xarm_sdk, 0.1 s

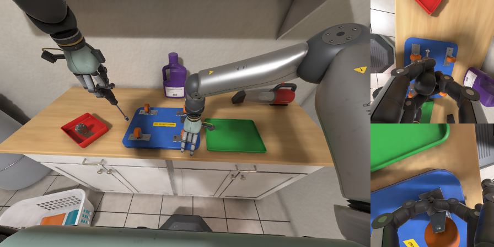R 507 -16 32, 0 1 -100, -96 28 0, 4, tips 0 -13 129, 23 85 142, 0 9 131, -23 82 143. L 517 305 308, 25 5 -97, 96 6 26, 24, tips 0 10 144, 23 -3 147, 0 -31 146, -23 11 140. Base. Camera 134 5 544, 68 2 -74, 4 -100 0
right.set_servo_cartesian([507.2, -16.2, 32.5, -179.9, 0.5, -106.2])
right.set_gripper_position(27)
right.move_thumb(0.0, -12.8, 129.3)
right.move_index(23.0, 85.2, 142.0)
right.move_middle(0.0, 8.8, 130.7)
right.move_ring(-23.0, 81.8, 142.8)
left.set_servo_cartesian([516.8, 305.0, 308.2, 165.2, -1.8, 94.1])
left.set_gripper_position(161)
left.move_thumb(0.0, 10.2, 144.5)
left.move_index(23.0, -3.3, 147.0)
left.move_middle(0.0, -31.4, 146.0)
left.move_ring(-23.0, 10.8, 140.2)
base.move(0.0, 0.0, 0.0)

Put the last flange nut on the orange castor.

right.set_servo_cartesian([507.3, -16.3, 31.6, -180.0, 0.4, -107.3])
right.set_gripper_position(37)
right.move_thumb(0.0, -13.8, 129.3)
right.move_index(23.0, 85.1, 142.1)
right.move_middle(0.0, 9.8, 130.7)
right.move_ring(-23.0, 81.9, 142.7)
left.set_servo_cartesian([516.7, 304.9, 308.7, 165.2, -1.7, 94.1])
left.set_gripper_position(59)
left.move_thumb(0.0, -3.9, 138.2)
left.move_index(23.0, -3.8, 147.1)
left.move_middle(0.0, -7.1, 138.4)
left.move_ring(-23.0, 11.1, 140.0)
base.move(0.0, 0.1, 0.0)
